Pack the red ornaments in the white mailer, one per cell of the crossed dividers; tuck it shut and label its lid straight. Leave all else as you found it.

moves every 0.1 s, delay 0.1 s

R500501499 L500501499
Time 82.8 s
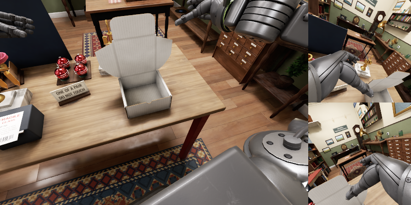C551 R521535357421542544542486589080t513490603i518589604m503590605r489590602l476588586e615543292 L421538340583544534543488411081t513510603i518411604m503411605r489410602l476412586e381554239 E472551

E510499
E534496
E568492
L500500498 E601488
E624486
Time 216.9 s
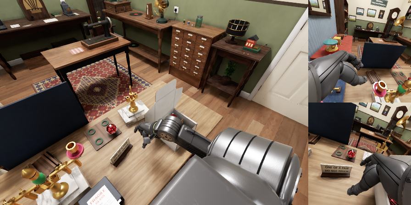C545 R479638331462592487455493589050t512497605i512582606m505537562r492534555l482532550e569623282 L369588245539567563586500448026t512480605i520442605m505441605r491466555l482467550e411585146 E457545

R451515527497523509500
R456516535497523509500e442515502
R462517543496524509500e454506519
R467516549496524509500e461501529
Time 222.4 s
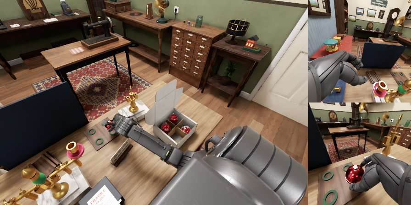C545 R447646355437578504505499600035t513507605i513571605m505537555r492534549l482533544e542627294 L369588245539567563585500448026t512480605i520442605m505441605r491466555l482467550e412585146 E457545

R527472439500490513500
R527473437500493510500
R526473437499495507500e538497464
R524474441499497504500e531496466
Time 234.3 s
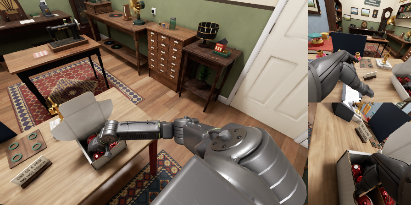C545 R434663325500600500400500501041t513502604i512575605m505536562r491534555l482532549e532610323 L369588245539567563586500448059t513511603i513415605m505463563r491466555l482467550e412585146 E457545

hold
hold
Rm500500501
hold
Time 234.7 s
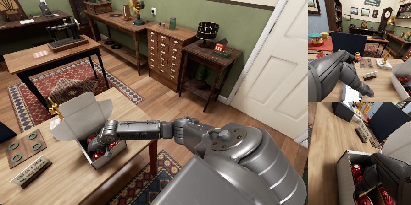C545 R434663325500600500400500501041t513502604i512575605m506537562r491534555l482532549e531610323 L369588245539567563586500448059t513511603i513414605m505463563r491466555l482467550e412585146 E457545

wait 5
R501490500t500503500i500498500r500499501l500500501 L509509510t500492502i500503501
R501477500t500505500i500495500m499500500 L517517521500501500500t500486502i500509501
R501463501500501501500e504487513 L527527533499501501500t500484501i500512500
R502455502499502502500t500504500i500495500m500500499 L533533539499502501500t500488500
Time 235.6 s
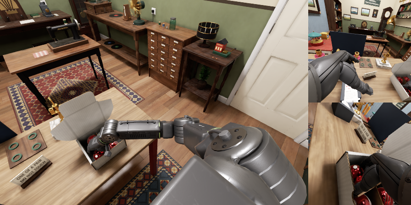C545 R435659325500600500400500501037t513505604i512572605m505537563r491534556l482532550e532609324 L372591249539567563585500448047t513501605i513421606m505463563r491466555l482467550e411585147 E457545

R505451505498505505500t500504500i500496500 L536537543499502501500t500490499i500508499
R506447509497509509500 L537539544499503501500i500506500e487516525
R508446512495512512500t500501500 L537539545499503501500t500494500i500506500
R508446514495513514500t500506500i501493500m500500499r500500499l501501499 L538539546499504501500i500505500
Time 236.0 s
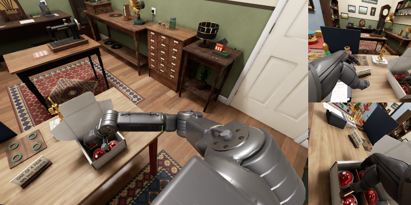C545 R435642326494600498400494508030t513509604i513568605m505537562r491533556l482532550e537605328 L382603262540568561584500446030t513490604i513431605m505463563r491466555l482467550e407588153 E457545

R509446516494514514500t500501500i500499500m500500501l501501500 L538538547499504502500t500496500i500504500m500500499
R508446517494514515500t500501500i500501500 L538538547499504502500t499500500i500502500m500501500
R507446519494514515500m500500501 L538538547498505502500t500498500i500503500m500501500
R506447520494514515500 L537538547498505502500t499500500i499500500m500500501
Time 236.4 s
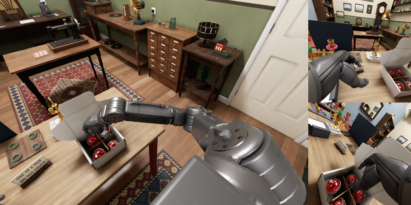C545 R437624331477597494405479524028t513511604i513566605m505537563r491533555l482533550e543602330 L394615277541570558582500442024t513486604i513435605m505464562r491466555l482467550e409604167 E457545

R505447521495515514500 L537538547498505502500m500499500
R503448522495515514500 L537539546498506503500i500499500
R500449524495515513500 L537538546497506503500
R496452526494515513500 L536539545497506503500
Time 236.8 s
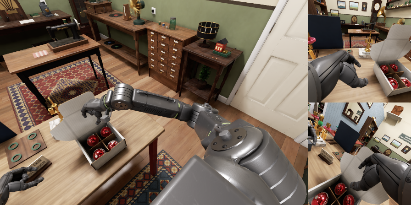C545 R438606338461592493415467540028t513511604i513567605m505537563r491533555l482533550e545600331 L406628293543572554578500437024t512486604i513435605m505463562r491466555l482467550e414615182 E457545

R488459529494516512500 L536539546497507502500
R482467531494516512500 L535538545497507502500
R478478530495515510500 L532534540498506502500
R479487527496513508500 L526529532498505502500
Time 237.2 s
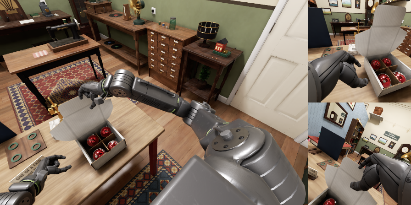C545 R434594347450586495426461555028t513511604i513567605m505537563r491533555l482533550e541600332 L415639306545575549573500432024t512486604i513435605m505463562r491466555l482467550e419620194 E457545

R485494518497509505500 L517519520499503502500
R492498508499505503500 L509510510
hold
R500500499
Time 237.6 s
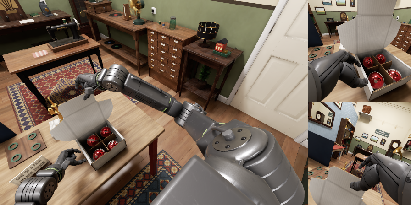C545 R428590354443582497436458565028t513511604i513567605m505537563r491533555l482533550e534601331 L423646314546577545570500428024t512486604i513435605m505463562r491466555l482467550e423622202 E457545

L500500499500500500500
hold
hold
hold
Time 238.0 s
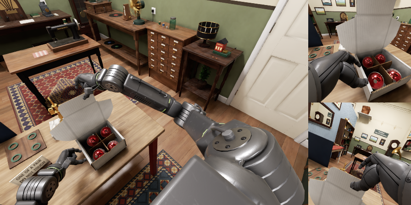C545 R428590354443582498437458565028t513511604i513567605m505537563r491533555l482533550e534601331 L423646314546577545570500428024t512486604i513435605m505463562r491466555l482467550e423622203 E457545

R500500498 L500500498
hold
L499501498
hold
L500501499
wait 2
R495508499t500505500i500495500 L502505501
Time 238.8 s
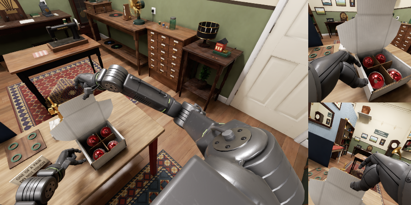C545 R428590354443582498437458565028t513511604i513567605m505537563r491533555l482533550e534601331 L422646314546577545570500428024t512486604i513435605m505463562r491466555l482467550e423622202 E457545

R491515499 L503509503
R487520499t500505500i500495500 L504511504
R487519499t500504500i500494500 L503511504
R488518499t500504500 L503510502
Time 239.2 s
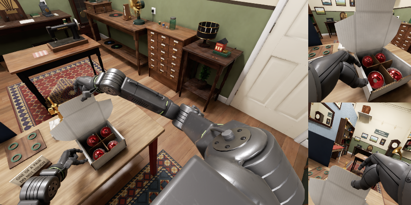C545 R425594354443582498437458565021t513516604i513562605m505537563r491533555l482533550e532602330 L423649315546577545570500428024t512486604i513435605m505463562r491466555l482467550e424622203 E457545

R489516498t500504500i500494500 L502510501
R493512498t500504500i500494500
Rt500504500i500494500
Rt499504500i500494500 Lt499500500
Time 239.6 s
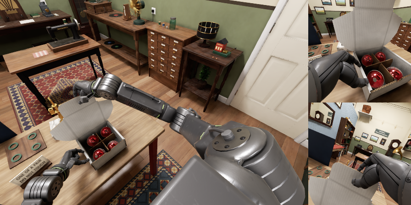C545 R422599354443582498437458565013t513520605i513555606m505537563r491533555l482533550e530604328 L423651316546576545570500428024t513486604i513435605m505463562r491466555l482467550e425623204 E457545

Rt500505500i501494500
Rt500505500i501494500
Rt500505500i501494500
Rt500505500i501494500 Li499500500
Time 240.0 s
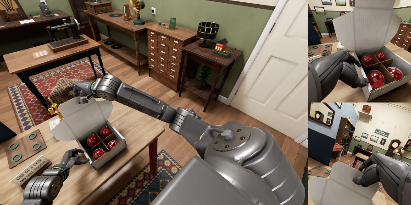C545 R421599354443582498437458565004t513526605i514548606m505537563r491533555l482533550e529604328 L423651316546576545570500428024t514486604i513435605m505463562r491466555l482467550e425623204 E457545

Rt500505500i501495499 Lt498500501
Rt500505500i500496499
Rt500505498i500494498m500500499
Rt501513495i502486495m500500497r500501498l500500498 L502504500t497500500
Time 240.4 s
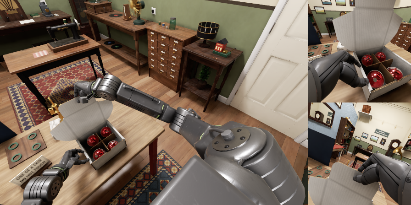C545 R421599354443582498437458565000t513529605i514544606m505537563r491533555l482533550e529604328 L423651316546576545570500428024t514486605i512435605m505463562r491466555l482467550e425623204 E457545

Rt502521490i504478489r500500497
Rt503524489i505478488m500500497
Rt502525489i504478488m500500497r500500498l501500498 Lt497500500
Ri504480489r500500498
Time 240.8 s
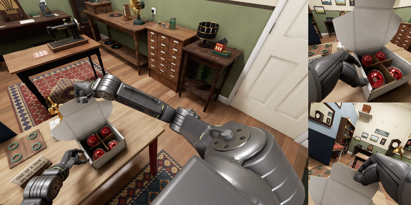C545 R421599354443582498437458565000t513530604i514541605m505537558r492534552l482533547e529604328 L423651316546576545570500428024t514486605i512435605m505463562r491466555l482467550e425623204 E457545

Rt502524490m500500497r500500498l501500498 Lt496500500
Ri504479489r500500498l500500498
hold
R503501497503500502500m500500498r500500498l500500498
R506502493508501506500
R511503489514502510500
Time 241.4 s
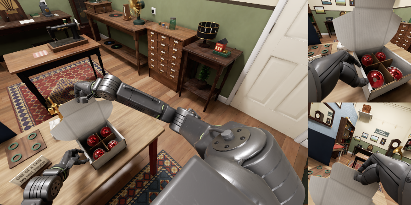C545 R422599354443582499437457564000t513531604i514541605m505537555r492533549l482533545e531605327 L423651316546576545570500428024t513486605i512435605m505463562r491466555l482467550e425623204 E457545

R514504485518503513500m500501498r500501499l500501499 Lt496500499
R514506484521503514500 Li501500500
R512508485522504514500 Lt496501499
R509511488522504515500
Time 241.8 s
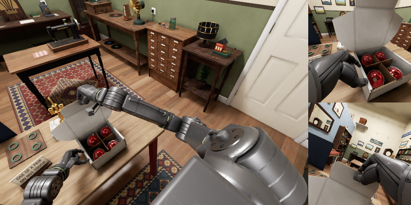C545 R425600351434574513444440557000t513531604i514541605m505538553r492534548l482534544e536612321 L423651316546576545570500428024t512486604i512435605m505463562r491466555l482467550e425623204 E457545

R506515491521504515500r500501499l500501499 Lt496501500
R503521495521504516500
R499527498521505516500
R496534502520505515500
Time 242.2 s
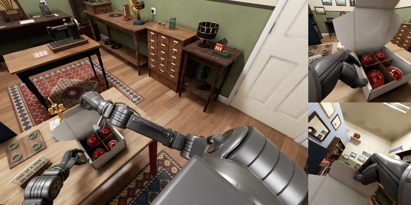C545 R427602348424556531459420543000t514532604i514542605m505538553r492535547l482535543e538622307 L423651316546577545570500429024t512485604i513435605m505463562r491466555l482467550e425623205 E457545

R492541506519505514500t501521490i504477488r499501499
R490545509516504512500 Lt497502501
R488544510512502509500
R490536508507501506500
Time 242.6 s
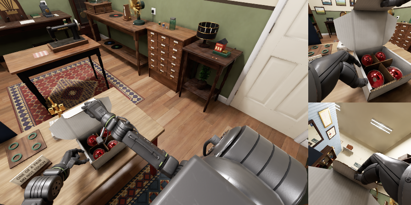C545 R425613351417532546477406524000t513532604i515542605m505538553r491536547l482535543e524630282 L423651317546576545570500429023t512485604i513435605m505463562r491466555l482467550e425623205 E457545

R494523505503501503500
hold
hold
Lt497503500
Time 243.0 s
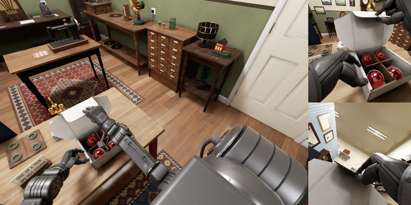C545 R423619353416525548482403519000t511532604i514544606m505538553r491536547l482535543e518629279 L423651317546576545570500428023t512485605i513435605m505463562r491466555l482467550e424623205 E457545

Rt505521491
R500504500t503516493i503480491
R504497495498500497500t501506498i501493498e514502503
R510489490497500497500t500499500i500501500e523503502
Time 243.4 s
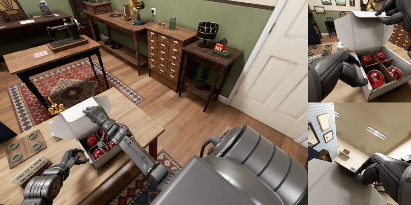C545 R423618353416525549482404519000t511532604i514545606m505538553r491536547l482535543e519629279 L423651317546576545570500428024t512485605i513435605m505463562r491466555l482467550e425623205 E457545

R514482485496500496500t500499500i500501500 Lt497503499
R516478483495500496500t500498500i500502500
R515476484495499495500t500498499i500504500
R513477485495499495500t500495500i498512501m500500501r500499501l500500501 Lt497503500
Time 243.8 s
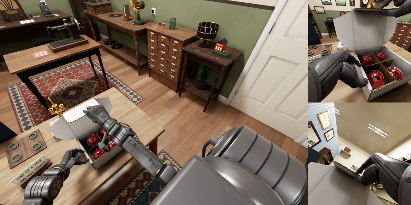C545 R428612348418531547477405524000t511529604i515544606m505538553r491536547l482535543e529631280 L423651317546576545570500428024t513486604i513435605m505463562r491466555l482467550e425623205 E457545

R509484490496499496500t501489500i499514498m500499505 Li499500500
Rt501485501i498521499m500498506r500500504l501498504
Rt501486500i499517498r500499504l501498505
R501500499t500492500i499510499m500499503r500499506
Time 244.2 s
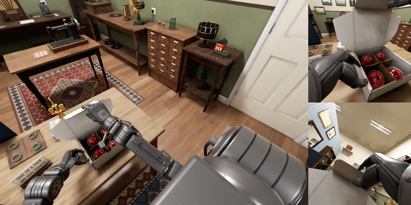C545 R430608345419536545474407527022t512515604i513564605m505536558r491535550l482534546e534630282 L423651316546576545570500429024t512486604i512435605m505463562r491466555l482467550e425623205 E457545

R501501499t500498500i500502500m500501504
Rm500501503r500500504l500500501
R508498496t500499500i500501500r500500502l500500501 L501500498t498506501i500497501
R519492490499500500500l500500501 L499495497i500496501
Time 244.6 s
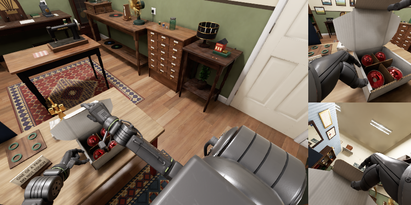C545 R430608345419536545474407527026t512513604i513566605m505537562r491534555l482533548e535630282 L423651316546576545570500428025t512487604i512435605m505463562r491466555l482467550e425623205 E457545

R529488488495499499500 L497489496t498507500i500496500
R533485491488499497500i500501500 L495483495t500502500
R531486499482498494500l501500501 L491478495501499500500t501498500i500500499
R527487507478497493500 L487475495502498499500t502497500
